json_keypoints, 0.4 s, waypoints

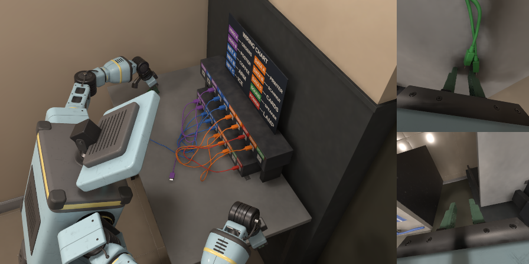R 534 -384 233, 35 0 -94, 1 100 1, 30. L 518 691 15, 34 5 -94, -16 99 0, 26. Base. Camera 120 -849 1388, 27 62 -74, 92 -38 1
{"right": {"points": [492.6, -384.4, 346.0, 533.8, -409.1, 233.3, 534.5, -359.1, 233.6]}, "left": {"points": [476.9, 684.6, 128.1, 514.2, 713.5, 15.3, 521.6, 668.1, 15.5]}, "base": [0.0, 0.0, 0.000]}

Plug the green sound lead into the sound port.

{"right": {"points": [492.5, -384.5, 346.1, 533.8, -409.2, 233.4, 534.5, -359.2, 233.8]}, "left": {"points": [455.4, 687.5, 127.4, 492.8, 716.6, 14.8, 500.2, 671.2, 14.9]}, "base": [-0.1, 0.0, 0.000]}
